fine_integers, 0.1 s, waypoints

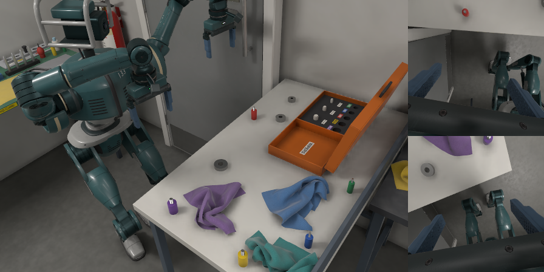R 417 1 280, 0 0 -100, 0 -100 0, 110. L 282 408 309, 0 0 -100, 0 -100 0, 110. Base. Camera 1220 -408 879, -63 46 -62, 65 76 -9
41656,132,27957,-31406,0,-18,11000,28186,40798,30865,-31406,10,-27,11000,0,0,0

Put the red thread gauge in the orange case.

41654,143,27952,-31413,-1,-2,11000,28190,40806,30862,-31412,8,-15,11000,4260,3026,-111
